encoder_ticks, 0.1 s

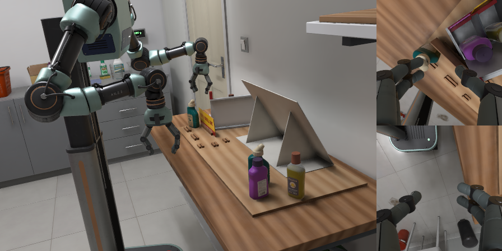R joints -36 38 139 29 -95 27, 234 -299 215, 0 0 -100, 100 0 0, 57, tips 0 -37 145, 12 36 146, -12 36 146. L joints 2 37 102 34 -107 152, 401 430 217, -9 9 -99, 82 -56 -13, 50, tips 0 34 146, 12 -33 147, -12 -32 147. Torso joints 917. Base. Camera 344 -1364 667, -2 94 -34, 99 -2 -10
1636,2476,3633,2383,962,2360,57,0,-37,145,12,36,146,-12,36,146,2067,2470,3209,2430,830,3779,50,0,34,146,12,-33,147,-12,-32,147,917,0,0,2048

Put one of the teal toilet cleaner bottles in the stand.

1639,2475,3630,2383,960,2359,57,0,-38,145,12,37,146,-12,37,146,1980,2549,3268,2502,863,3803,49,0,35,146,12,-32,146,-12,-32,147,917,0,0,2048
